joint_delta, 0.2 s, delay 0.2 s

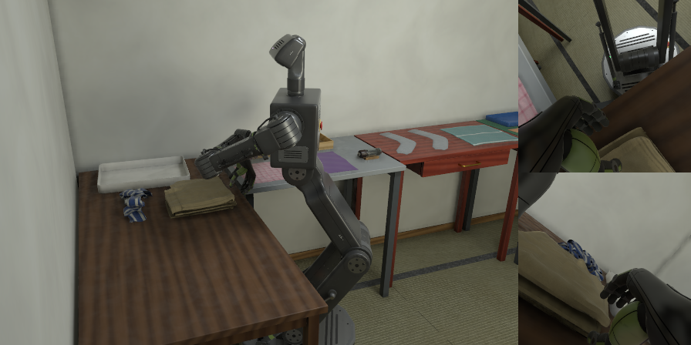R joints -26 78 -27 122 -85 -24 139, 361 -265 72, 51 27 -82, 72 39 58, 49, tips 15 15 124, 21 79 125, 4 79 125, -13 80 121, -28 82 110. L joints 62 -7 -93 100 62 -95 -45, 268 -97 74, 52 29 -80, 70 38 60, 49, tips 15 -15 124, 21 -79 125, 4 -79 126, -13 -80 121, -28 -82 109. Torso joints 448. Base. Camera -127 1755 899, 15 -92 -37, -99 -16 -1

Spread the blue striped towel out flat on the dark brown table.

R493612516577719478381501t500500500i500500500m500500500r500500500l500500500 L514509546521555488510501t500501500i500500500m500500500r500499500l500500500 T499 B500500500
